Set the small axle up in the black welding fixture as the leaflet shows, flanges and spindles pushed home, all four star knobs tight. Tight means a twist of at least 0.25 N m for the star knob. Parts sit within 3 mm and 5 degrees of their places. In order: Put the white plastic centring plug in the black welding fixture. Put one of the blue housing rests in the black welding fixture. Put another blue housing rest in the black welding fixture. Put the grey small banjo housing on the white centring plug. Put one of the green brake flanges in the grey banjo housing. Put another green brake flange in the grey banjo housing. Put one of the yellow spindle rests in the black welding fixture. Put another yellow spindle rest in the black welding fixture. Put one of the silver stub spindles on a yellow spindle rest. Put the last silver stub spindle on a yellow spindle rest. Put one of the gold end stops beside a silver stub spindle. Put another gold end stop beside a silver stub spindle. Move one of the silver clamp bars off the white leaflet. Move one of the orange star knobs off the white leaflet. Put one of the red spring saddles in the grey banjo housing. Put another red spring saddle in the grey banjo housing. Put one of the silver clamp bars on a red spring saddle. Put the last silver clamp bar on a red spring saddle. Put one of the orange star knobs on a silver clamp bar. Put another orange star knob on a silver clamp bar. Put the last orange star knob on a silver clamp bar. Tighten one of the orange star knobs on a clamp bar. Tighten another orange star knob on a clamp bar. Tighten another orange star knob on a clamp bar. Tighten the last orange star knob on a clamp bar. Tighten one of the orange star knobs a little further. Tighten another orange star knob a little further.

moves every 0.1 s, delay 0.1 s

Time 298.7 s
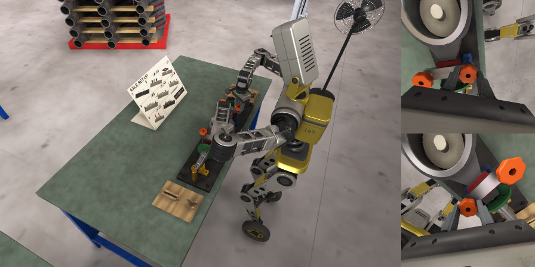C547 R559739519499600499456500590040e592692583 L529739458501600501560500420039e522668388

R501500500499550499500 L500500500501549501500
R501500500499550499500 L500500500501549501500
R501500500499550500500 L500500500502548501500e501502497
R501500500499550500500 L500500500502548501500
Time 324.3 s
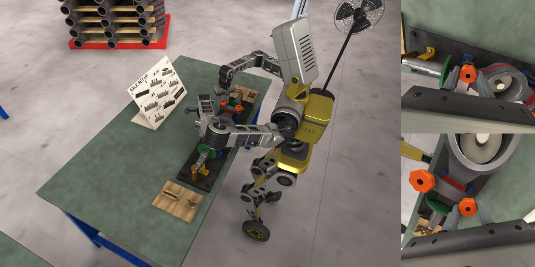C547 R536739530500600500403500475039e588693579 L507739469500600500547500588040e518667400

R500500499500551500500 L501500499501551499500
R500500498500551500500 L501500499500550499500
R500500499500551500500 L501500498500550499500e499504499
R499500499500551500500 L501500498501551499500
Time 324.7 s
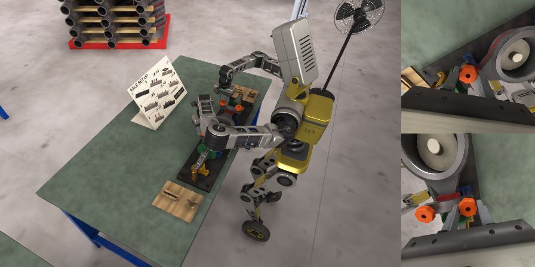C547 R536739530500600500413500550039e588694579 L507739469500600500595500531040e517669399

R499500499500552500500 L500500498500551499500
R499500499500552500500 L500500498500551499500e500502498
R499500499500551500500 L500500498500551499500
R499500499500551500500 L500500498499551499500
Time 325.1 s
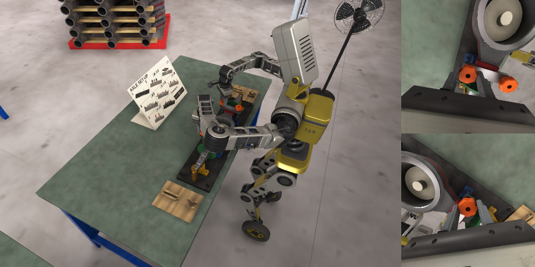C547 R536739530500600500474500597039e588695579 L507739469500600500589500455040e517670399

R499500499500551500500 L500500498499551499500
R499500499500551500500 L500500498499550499500e499503501
R499500499500551500500 L499500498499550499500
R499500499500551500500e500499500 L499500499499551500500
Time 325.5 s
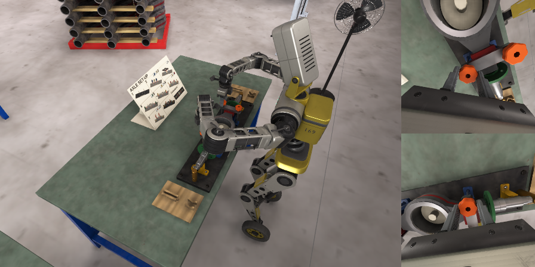C547 R536739530500600500549500587039e588696579 L507739469500600500532500405040e517672398

R499500500500551500500 L499500499500551500500
R499500500500552500500 L499500499500551500500
R499500500500552500500 L499500499500551500500e500502500
R500500500500551500500 L499500499500551500500
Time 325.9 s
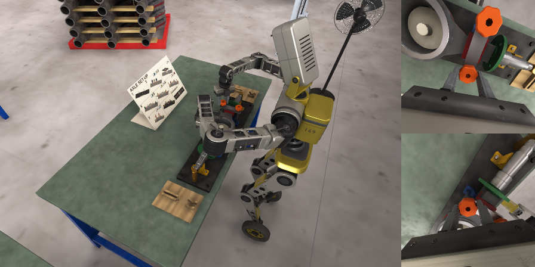C547 R536739530500600500596500527039e588696579 L507739469501600500457500410040e516674398

R500500500500551500500 L499500499500551500500
R500500500500546500500 L499500500500546500500
R500500500500522500500 L500500500500521500500e500499501
R500500500500494500511 L500500500500493500511
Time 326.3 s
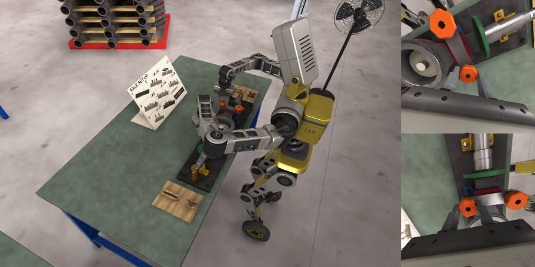C547 R536739530500600500592500460039e588698578 L507739469500600500409500458040e516676398

R500500500500470500500 L500500500500470500500
R500500500500455500500 L500500500500456500500
R500500500500450500500 L500500500500450500500e501494501
R500500500500449500500 L500500500500449500500
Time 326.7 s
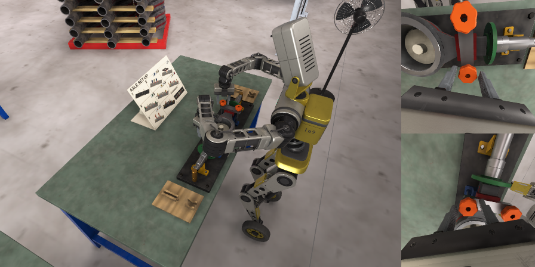C547 R536739530500600500600500508050e588697578 L507739469501600500440500420051e516675398

R500500500500449500500 L500499500500449500500
R500500500500449500500 L500500500499449500500
R500500500500449500500 L500500500499449500500
R500500500500449500500 L500500500500449500500e501495500
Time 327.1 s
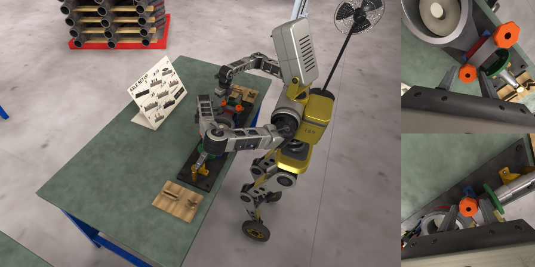C547 R536739530500600500565500576050e587696579 L507739469501600499514499401051e517673398

R500500500500449500500 L500500500500449500500
R500499500500449500500 L500500500500450500500
R500500500500449500500 L500500500500450500500
R500500500500449500500 L500500500500449500500e501495501
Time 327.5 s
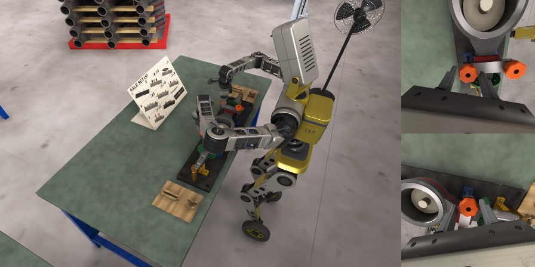C547 R536739530500600500493500600050e587695579 L507739469501600500579499439051e517672399

R500500500500449500500 L501500500500449500500
R500500500499449500500 L500500500500449500500
R500500500500449500500 L500500500500449500500e501495501
R500500500500449500500 L500500500499449500500
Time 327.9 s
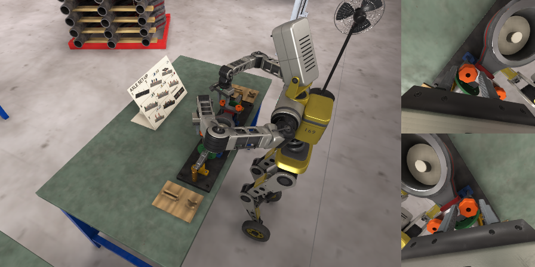C547 R536739530500600500419500559050e588694579 L507739469501600501598499522051e517669399

R500500500500449500500 L500500500499450500500
R500500500500449500500 L500500500500450500500
R500500500500449500500 L500500500500449501500e502493502
R500500500500449500500 L500500500499449500500
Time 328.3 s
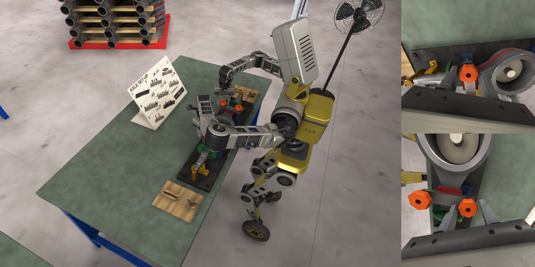C547 R536739530500600500400500494050e588694579 L507739469501600501563499578051e517668399

R500500500500449500500 L500499501499449500500
R500500500500449500500 L499500500500449500500
R500500500500449500500 L500500500500450500500e502493501
R500500500500449500500 L500500500500449500500
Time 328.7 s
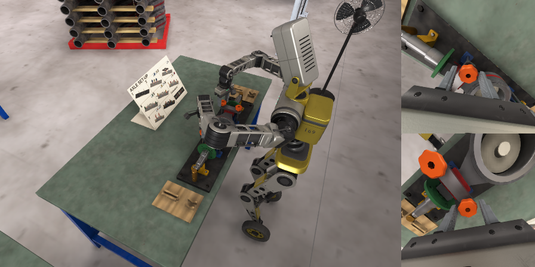C547 R536739530500600500433500426050e588694579 L507739469501600500490500599051e518666400

R500500500500449500500 L500500500499449500500
R500500500500449500500 L500500500499450500500
R500500500500449500500 L500500500500449500500e502492503
R500500501500452500500 L500500500500452500500
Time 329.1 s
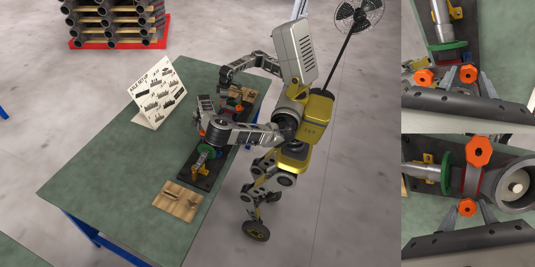C547 R536739529500600500505500400050e588693579 L507739469500600500423500564051e519663401

R500500501500470500500 L500500500500471500500
R500500500 L500500500500490500500
hold
hold
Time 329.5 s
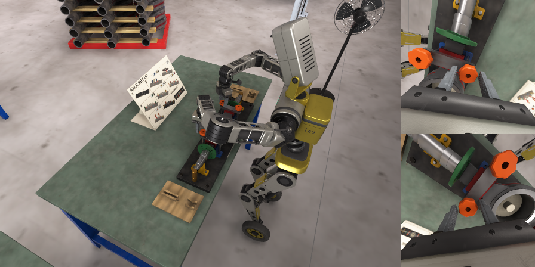C547 R536739530500600499540500408050e588693579 L507739469500600500405500532051e519661402

R500500500500508500460 L500500500500508500460
R500500500500518500460 L500500500500518500460
R500500499500532499460 L500500500500533500460
R500500499500544499500 L500500500500545500500
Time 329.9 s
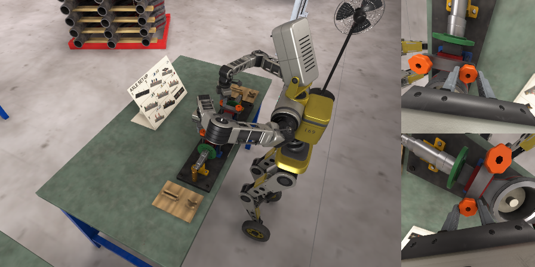C547 R536739530500600500521500402040e588693579 L507739469500600500414500550040e519662401

R500500499500550500500e500499500 L500500500500550500500
R500500499500551500500 L501500500500551500500
R500500499500551500500 L501500500500551500500e499505498
R500500499500551500500 L501500499501551500500
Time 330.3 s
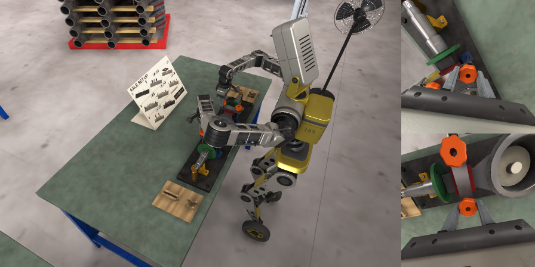C547 R536739530500600500449500414040e588693579 L507739469500600500472500596040e518665400

R500500499500551500500 L501500499501551500500e500504498
R500500499500551499500 L501500499501551500500
R500500499499551499500 L501500499501551500500
R500500498499551500500e500498500 L501500499501551500500
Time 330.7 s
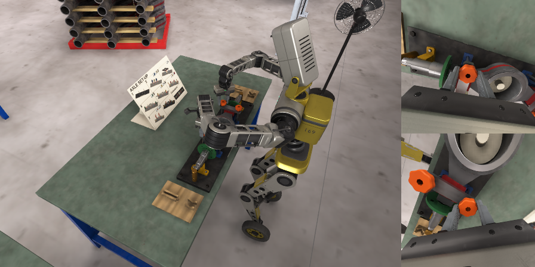C547 R536739530500600500403500475040e588694579 L507739469500600500547500588040e518667400

R500500498500552500500 L501500499501550499500
R500500498500552499500 L501500499500550499500
R500500498500551499500 L501500499500551499500e499504499
R500500498499551499500 L500500499500551499500
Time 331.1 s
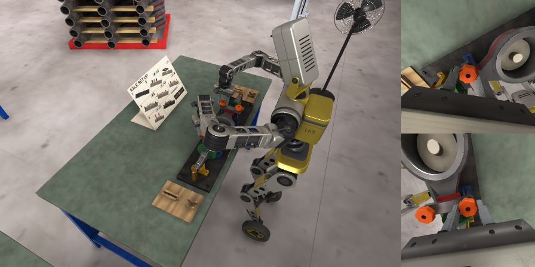C547 R536739530500600500419500559040e588694579 L507739469500600500598500521040e517670399

R499500498499551500500 L500500499500551499500e500502498
R499500499499551500500 L500500498500551499500
R499500499499551500500 L500500499500551499500
R499500499499551500500 L500500499500551499500
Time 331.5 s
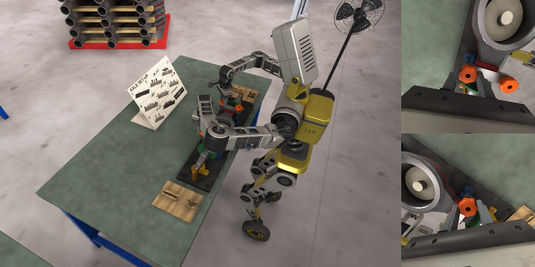C547 R536739530500600500474500597040e588694579 L507739469500600500589500455040e517671399

R499500499499551500500 L500500499500551499500e500501498
R499500499499551500500 L500500499500551499500
R499500499499551500500 L500500499500551500500
R499500499499551500500 L500500499500551500500
